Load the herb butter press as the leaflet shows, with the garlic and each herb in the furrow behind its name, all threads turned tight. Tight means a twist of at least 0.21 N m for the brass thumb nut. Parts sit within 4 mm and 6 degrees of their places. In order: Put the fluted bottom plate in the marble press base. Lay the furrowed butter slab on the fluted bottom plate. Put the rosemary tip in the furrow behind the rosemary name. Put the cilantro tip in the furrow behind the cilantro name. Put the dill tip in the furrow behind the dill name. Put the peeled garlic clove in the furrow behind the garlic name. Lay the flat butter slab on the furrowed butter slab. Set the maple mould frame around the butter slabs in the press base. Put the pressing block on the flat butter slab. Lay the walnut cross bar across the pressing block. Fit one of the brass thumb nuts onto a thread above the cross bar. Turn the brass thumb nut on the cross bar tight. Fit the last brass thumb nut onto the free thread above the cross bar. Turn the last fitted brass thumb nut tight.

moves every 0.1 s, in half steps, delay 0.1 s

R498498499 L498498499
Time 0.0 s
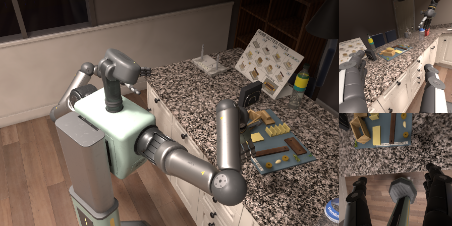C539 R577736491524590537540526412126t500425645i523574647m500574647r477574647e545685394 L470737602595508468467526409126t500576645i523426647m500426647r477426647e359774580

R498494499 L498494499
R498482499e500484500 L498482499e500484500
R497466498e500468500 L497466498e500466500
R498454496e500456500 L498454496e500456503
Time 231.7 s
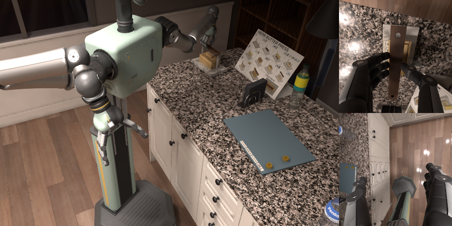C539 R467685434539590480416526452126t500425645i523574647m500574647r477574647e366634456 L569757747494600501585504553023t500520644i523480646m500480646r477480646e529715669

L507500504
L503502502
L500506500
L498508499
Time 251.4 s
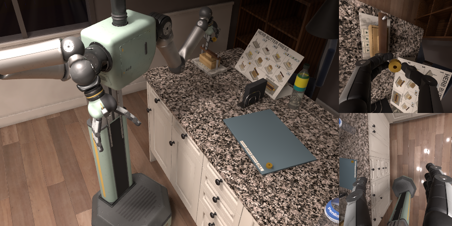C539 R460685449539590481417526451126t500425645i523574647m500574647r477574647e359634471 L575739735532588536575453546024t500520644i523486645m500479647r477413641e514742655

L468524569475486517500
L468528565472486518500t500495499i500501500
L471532560474486519500
L473534557474488519500
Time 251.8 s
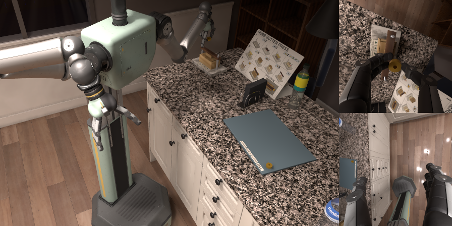C539 R460685449539590480417526451126t500425645i523574647m500574647r477574647e359634471 L568745749516596521574474562024t500521644i523487645m500479647r477413641e517733669

L475534550474488519500
L478532543478490517500
L483530530484494514500
L489526517490496508500
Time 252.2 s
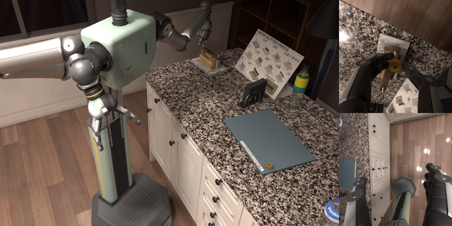C539 R460685450539590480417526451126t500425645i523574647m500574647r477574647e359634471 L563753760502600503571496571024t500521645i523487645m500480647r477413641e521720681

L494514506
L497502501
hold
hold
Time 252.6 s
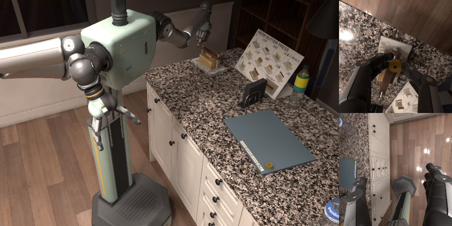C539 R460685449539590480417526451126t500425645i523574647m500574647r477574647e359634471 L562756761500600500570500572024t500521645i523487645m500480647r477413641e522717684

hold
L497502501
L494506501
L493508500
L494508501
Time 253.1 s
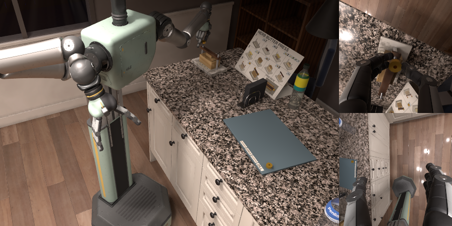C539 R460685449539590480417526451126t500425645i523574647m500574647r477574647e359634471 L562757761500600500570500572024t500521645i523487645m500480647r477413641e522717684

L496508500
L497508501
L498508499
L498498499
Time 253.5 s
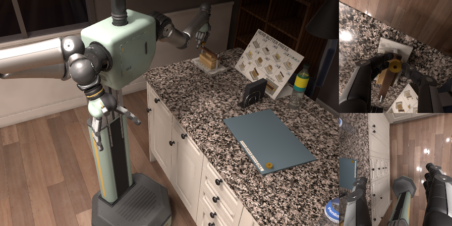C539 R460685449539590480417526451126t500425645i523574647m500574647r477574647e359634471 L561759762500600501570500572023t500521645i523487645m500480647r477413641e521717683

hold
hold
hold
hold
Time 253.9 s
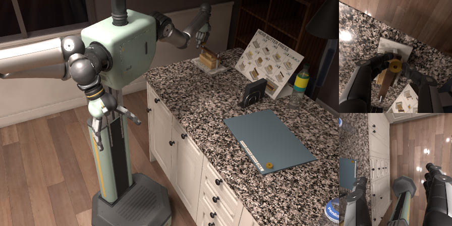C539 R460685450539590480416526451126t500425645i523574647m500574647r477574647e359634471 L562759762500600500570500572024t500521645i523487645m500480647r477413641e521718683

hold
hold
L498492499
L498490499
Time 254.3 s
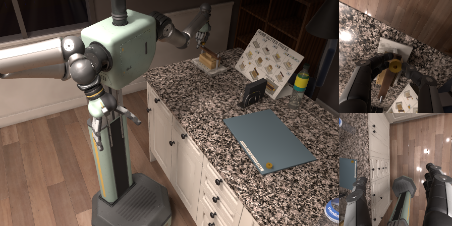C539 R460685449539590480416526451126t500425645i523574647m500574647r477574647e359634471 L562759762500600500570500572024t500521645i523487645m500480647r477413641e521717683

L496492500
hold
hold
hold
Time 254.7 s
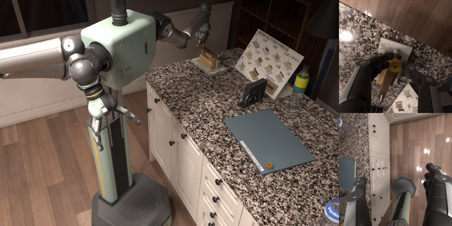C539 R460685449539590480417526451126t500425645i523574647m500574647r477574647e359634471 L561758762500600501570500572024t500521645i523487645m500480647r477413641e521717684

hold
L499502497
L499506497
L498508499497500501500
L498508499
L498508499500500500500
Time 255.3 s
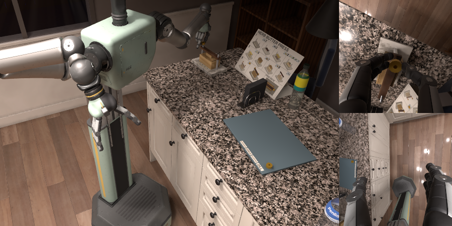C539 R460685449539590480417526451126t500425645i523574647m500574647r477574647e359634471 L562759762500600500570500572023t500521645i523487645m500480647r477413641e522717684

L497508498
L497506498
L498506499
L497508501
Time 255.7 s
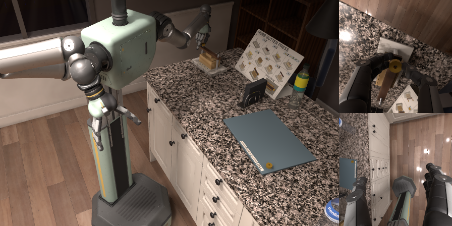C539 R460685449539590480416526451126t500425645i523574647m500574647r477574647e359634471 L562761762500600500570500572023t500521645i523487645m500480647r477413641e522718683

L496506500
L498498499
L497498501
hold
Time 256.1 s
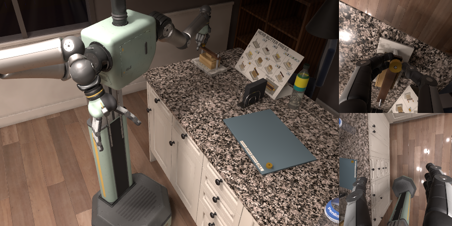C539 R460685449539590480416526451126t500425645i523574647m500574647r477574647e359634471 L562762762500600500570500571023t500522645i523487645m500480646r477413641e522718683

hold
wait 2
L496498500500544500500
L496498500500590500500t500491498i500502500m500510497
L498498499501606498500t500491497
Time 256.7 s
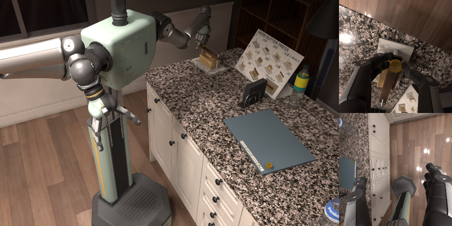C539 R460685449539590480416526451126t500425645i523574647m500574647r477574647e359634471 L562762762499600500579501562024t500522645i523487645m500481646r477413641e522718683

L497498498501610498500t500490497
L497498498501608498500m500510497
L497498498500610500500
L497498498500610500500
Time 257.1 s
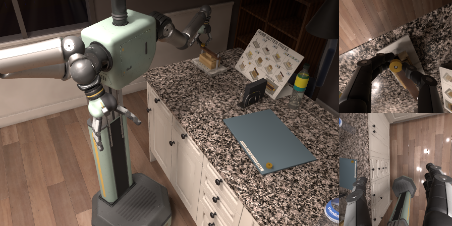C539 R460685449539590480416526451126t500425645i523574647m500574647r477574647e359634471 L562762762500600500599500487023t500522645i523489645m500481646r477413641e522718683

L497498498501606498500
L495498497501610498500e502486511
L495498497500610500500
L495498497500608500500
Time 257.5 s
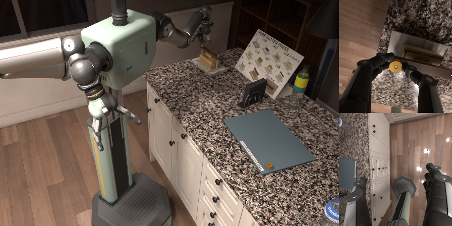C539 R460685449539590480417526451126t500425645i523574647m500574647r477574647e359634471 L562762762500600500550501413023t500522645i523489645m500481646r477413641e522715685

L495498497500608500500
L495498497500608500500
L494498498499610497500e494466525
L496498500499608497500
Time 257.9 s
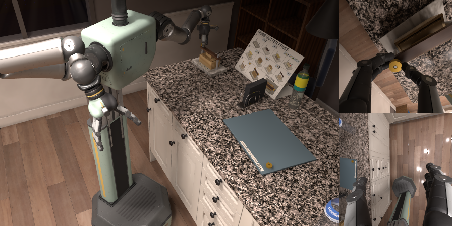C539 R460685449539590480416526451126t500425645i523574647m500574647r477574647e359634471 L562762762499600500472500404023t500521645i523489645m500480647r477413641e521710689

L496498500500608500500
L497498498500608500500
L497498498501608498500
L498498499501610498500e488456526
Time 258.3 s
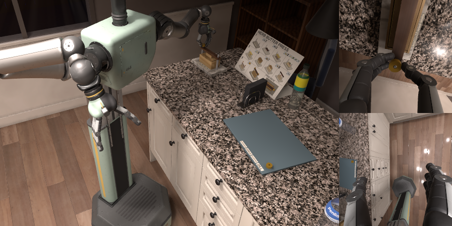C539 R460685449539590480417526451126t500425645i523574647m500574647r477574647e359634471 L562763762499600500416499445023t500520645i523489645m500480647r477413641e520704693

L498498499501608498500
L498498499501608498500
L498498499501608498500
L499498497500608500500
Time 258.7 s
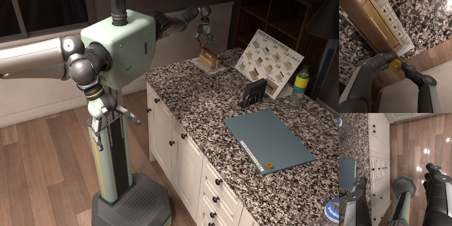C539 R459685449539590480417526451126t500425645i523574647m500574647r477574647e359634471 L561762762500600500406500534023t500520645i523489645m500480647r477413641e518694698

L499500497502606501500
L499498497501604498500
L499498497501606498500
L499500497501606498500
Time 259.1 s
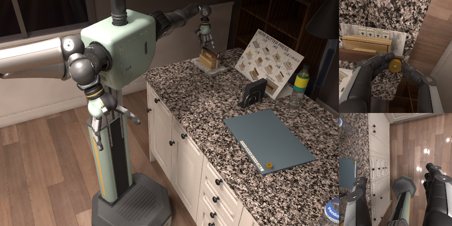C539 R460685450539590480417526451126t500425645i523574647m500574647r477574647e359634471 L561762762499600500459500591023t500521645i523489645m500480647r477413641e518689700

L500498496501610498500
L500498496501610498500
L500500496501608498500
L500498496501606498500e497504501
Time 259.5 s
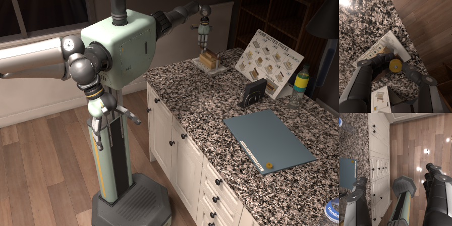C539 R460685450539590480417526451126t500425645i523574647m500574647r477574647e359634471 L561763762500600500529500596023t500521645i523489645m500481647r477413641e519686700

L500498496501606498500
L500500496501606498500e500502500
L499498494501600498500
L499498494501564498500
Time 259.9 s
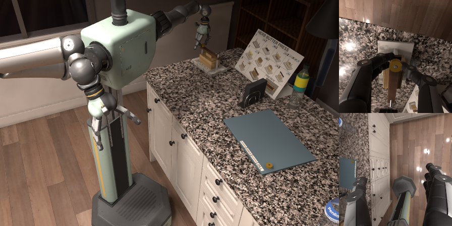C539 R460685450539590480417526451126t500425645i523574647m500574647r477574647e359634471 L561763762500600500589500546023t500521645i523489645m500481647r477413641e519685700

L499500494500522500500
hold
hold
L499496497500500500500
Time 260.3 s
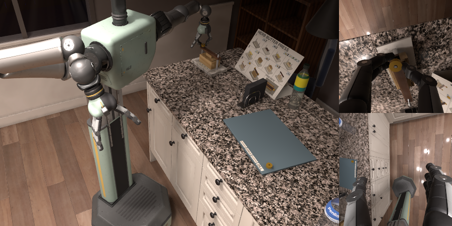C539 R460685450539590480417526451126t500425645i523574647m500574647r477574647e359635471 L562763762500600500598500518023t500521645i523489645m500481647r477413641e519685701

hold
hold
hold
L499496497500500500500
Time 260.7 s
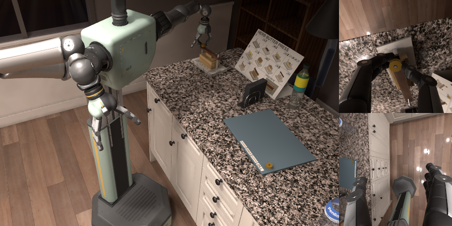C539 R460685450539590480417526451126t500425645i523574647m500574647r477574647e359635471 L562762762500600499598501518023t500521645i523489645m500481647r477413641e519684701

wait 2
L498498496
Lm500510497
Lt500496499m500505499
L499498494500498500500t500501500m500500501
L497500493i500499500m500499500
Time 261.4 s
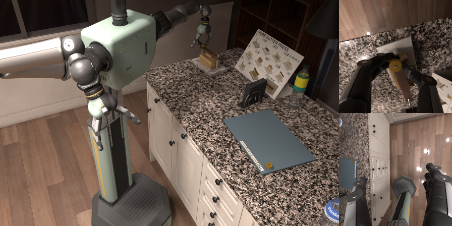C539 R460685450539590480417526451126t500425645i523574647m500574647r477574647e359634471 L562762762500600499599501517023t500521645i523489645m500480647r477413641e519684701

Lt500501500
Li500498500m500499499
L498498499t500501500i500497500m500498500
Lt500505500i500493501m500495500r500498499
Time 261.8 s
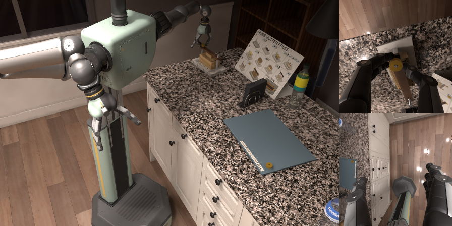C539 R460685449539590480416526451126t500425645i523574647m500574647r477574647e359634471 L562763762499600499598501518027t500523645i523488645m500479647r477413641e519685701

Lt500509499i500487501m500492500r500492494
Li500487501r500489492
Lt500503500i500491501m500497500
Li500495501r500494495
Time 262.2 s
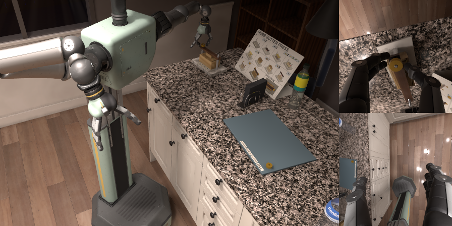C539 R460685450539590480417526451126t500425645i523574647m500574647r477574647e359634471 L561763762499600499598501518041t500531645i523475646m500472647r477406637e519685701

L498496499501498498500r500496496
L498496499500468500500r500495495
L498498499500422500500
L499498497500392500500
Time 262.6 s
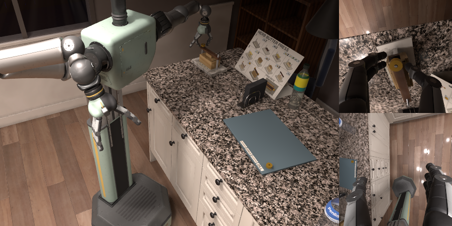C539 R460685450539590480417526451126t500425645i523574647m500574647r477574647e359634471 L562763762500600500593500535041t500530645i523472647m500472647r477400631e519686700

L497498498499384502500r500498499e495520497
L498496499497382501500
L498496499498384499500
L498496499500380500500
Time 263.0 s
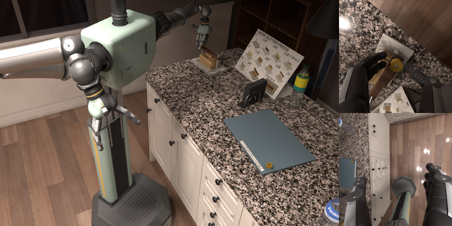C539 R460685449539590480417526451126t500425645i523574647m500574647r477574647e359634471 L561763762500600500544500590041t500530645i523472647m500472647r477397628e518689700

L497498498499380502500e500524493
L499498497497382501500
L498498499497382501500e503530488
L498498499498382499500
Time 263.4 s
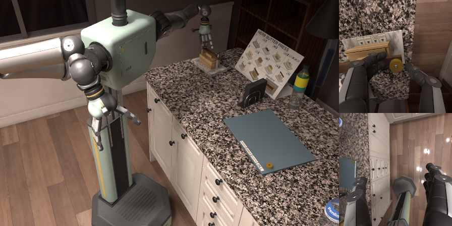C539 R460685450539590480417526451126t500425645i523574647m500574647r477574647e359634471 L562762762500600500458500591041t500530645i523472647m500472647r477397629e518693699

L498498499498384499500
L498498499499384502500
L498498499499384502500
L498498499497384501500
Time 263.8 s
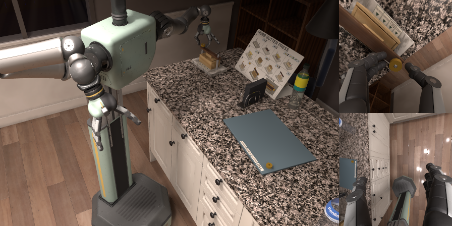C539 R460685450539590480417526451126t500425645i523574647m500574647r477574647e359634471 L561762762500600500401500513041t500530645i523472647m500472647r477397629e520703694

L497498501498382499500
L497498501500382500500
L497498498499382502500
L498498499499384502500
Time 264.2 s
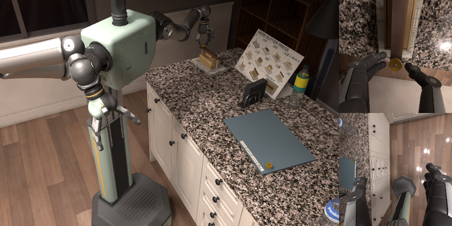C539 R460685449539590480417526451126t500425645i523574647m500574647r477574647e359634471 L561762762500600500428500431041t500530645i523472647m500472647r477397629e522712688

L497498501500386500500
L497498501500382500500
L498498499498384499500
L498498499498386499500
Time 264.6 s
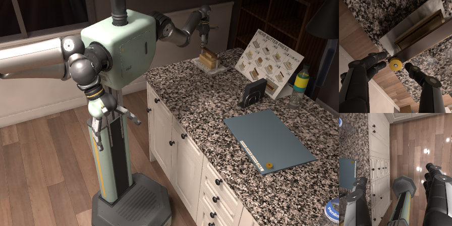C539 R460685449539590480417526451126t500425645i523574647m500574647r477574647e359634471 L561762762500600500498500400041t500530645i523472647m500472647r477397629e522716684

L497500501500384500500
L497498501499384502500
L497498501499382502500
L497498501500384500500
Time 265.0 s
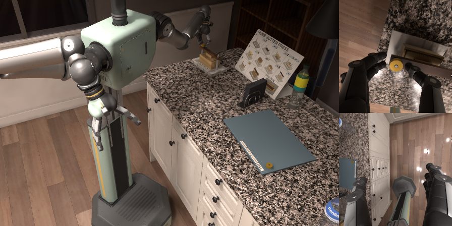C539 R460685449539590480417526451126t500425645i523574647m500574647r477574647e359634471 L562762762500600500576500435041t500530645i523472647m500472647r477397629e521718683

L498498499500384500500
L497498498500384500500e499500502
L496498500498386499500
L497498501498382499500
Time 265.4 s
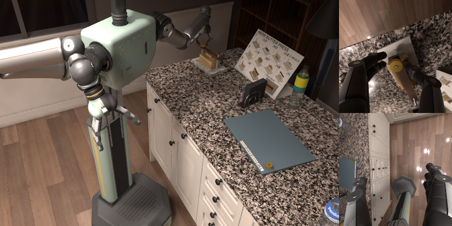C539 R460685449539590480417526451126t500425645i523574647m500574647r477574647e359634471 L562762762500600501599500517041t500530645i523472647m500472647r477397629e521718683

L497496501499384502500e506488506
L498498499499414502500
L498500499500462500500
L498498499
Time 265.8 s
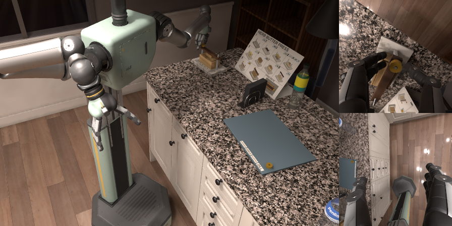C539 R460685449539590480416526451126t500425645i523574647m500574647r477574647e359634471 L562762762500600500556500583041t500530645i523472647m500472647r477397629e522716684

hold
hold
hold
L500500496t500497500i500502500m500503500
L503500495t500494500i500506500m500506500
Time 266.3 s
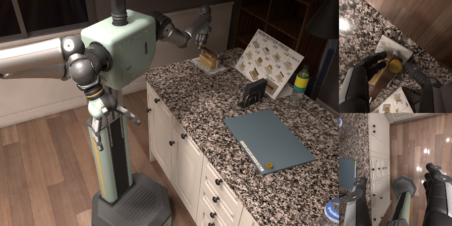C539 R460685449539590480417526451126t500425645i523574647m500574647r477574647e359634471 L562762762500600501553500584041t500530645i523472647m500472647r477397629e522716684

L502500497t500491500i500509500m500509500
L501498498500506500500t500494500i500507500m500506500
L498498499500544500500t500494500i500505500m500506500
L498498499500584500500t500499500i500502500m500502500
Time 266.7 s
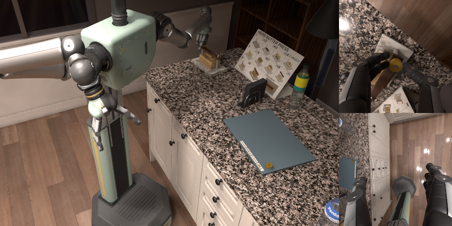C539 R460685449539590480417526451126t500425645i523574647m500574647r477574647e359634471 L563763761500600501559500581026t500523645i523480647m500479647r477397629e522717683

L498498499500600500500t500496498i500502499m500504498r500501501
L498498499501604498500t500492497i500504498m500507497r500504503
L498498499501604498500t500490496i500506498m500509497r500507506
L498498499503602499500r500506505
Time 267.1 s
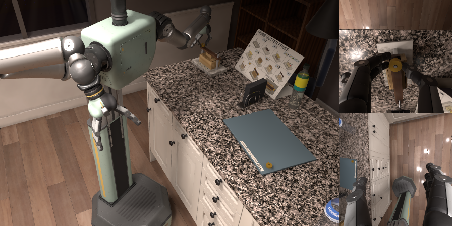C539 R460685449539590480417526451126t500425645i523574647m500574647r477574647e359634471 L562763761500600500596500528025t500522645i523483646m500480647r477399630e522718683

L499498497503602499500t500491497r500506505
L499496497500604500500m500510497r500506505
L498496499500606500500r500507505
L500498500501602498500
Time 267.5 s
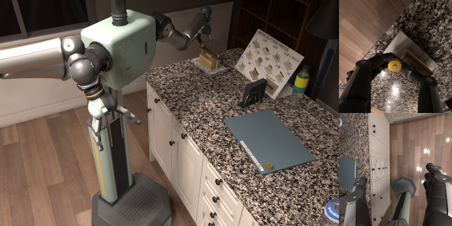C539 R460685449539590480417526451126t500425645i523574647m500574647r477574647e359634471 L562763761500600500582500443024t500520644i523487645m500479647r477407637e522719682

L500496500501604498500
L501496498501602498500t500493498m500511497r500503502
L501496498501604498500e503482514
L501496498503602499500
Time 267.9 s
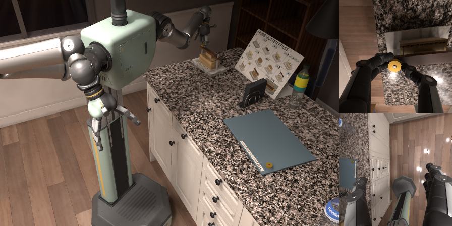C539 R459685449539590480417526451126t500425645i523574647m500574647r477574647e359634471 L562763761500600500518500402024t500520644i523487645m500478647r477412640e522717684

L501498498502602501500
L503496499500604500500
L504496498500604500500
L504498498501604498500e498470522
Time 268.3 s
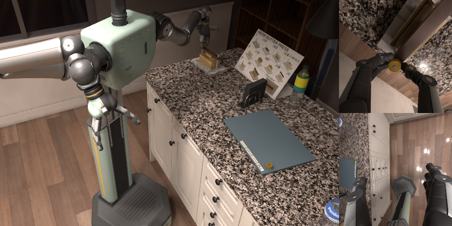C539 R459685450539590480417526451126t500425645i523574647m500574647r477574647e359634471 L562763761500600501451500413024t500520644i523487645m500479647r477413641e522713686

L502498497501604498500
L503496495501604498500
L503498495500604500500e490458527
L503498495500602500500
